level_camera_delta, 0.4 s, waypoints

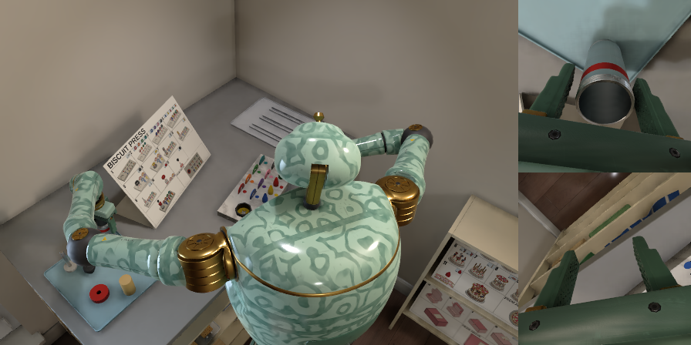R 216 1111 925, 0 100 1, -91 0 -41, 58. L -494 1125 799, 0 100 0, -95 0 33, 61. Base. Camera 1215, 2 73 68, 100 -2 0

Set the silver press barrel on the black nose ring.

R500500500500500500500 L500500500500500500478 B500500500
